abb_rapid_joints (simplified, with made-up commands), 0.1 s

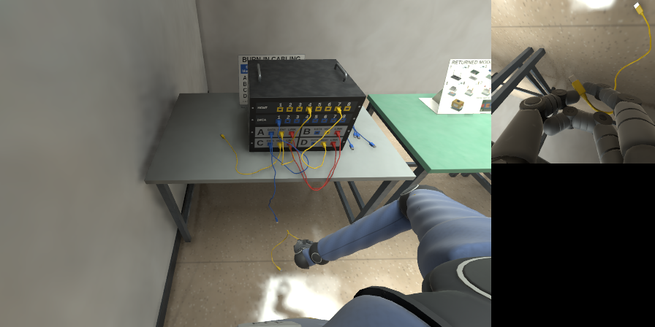R joints 42 46 -120 86 6 -68 28, 529 -477 401, 49 -47 -73, 39 87 -31, 0, tips 0 0 168, 15 25 176, -15 -24 120. Torso joints 756. Base. Head -14 46. Camera 133 -26 1572, 67 -16 -72, -24 -97 0
MoveAbsJ [42.1,45.7,-120.1,86.3,5.8,-68.0,27.9], v10, fine, tool0;
g_MoveTo 0.0;
Set_thumb [0.0,0.2,168.0];
Set_index [15.2,25.0,176.3];
Set_middle [-15.2,-24.2,119.7];
Set_torso [756.0];
Set_base [0.0,0.0,0.0];
Set_head [-13.7,46.2];

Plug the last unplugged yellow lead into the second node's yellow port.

MoveAbsJ [41.1,45.6,-121.1,83.3,7.2,-65.9,27.8], v200, fine, tool0;
Set_thumb [0.0,15.2,157.3];
Set_index [15.2,0.7,166.9];
Set_middle [-15.2,-25.2,118.7];
Set_head [-13.6,46.2];
